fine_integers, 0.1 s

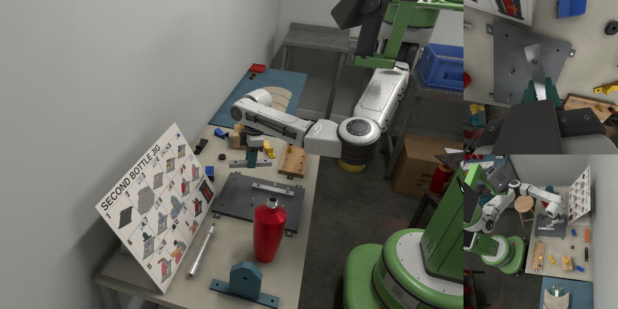R 708 183 132, 1 0 -100, 43 -90 1, 21. Base. Camera 530 1092 797, 22 -79 -57, -96 -29 4
70834,18252,13208,30596,6970,140,2132,0,0,0

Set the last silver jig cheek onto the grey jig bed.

67489,21456,12073,31068,4332,36,33,22,-22,1
